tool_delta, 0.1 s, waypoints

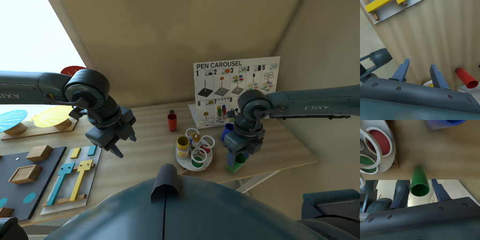R 200 392 183, 10 97 -21, 90 0 43, 59. L -173 338 203, 1 100 1, 40 -1 91, 54. Base. Head -5 47. Camera 472, 0 73 68, 100 0 0

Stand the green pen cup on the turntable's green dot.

R500500500500500501477 L500500499 B501501500 E501500
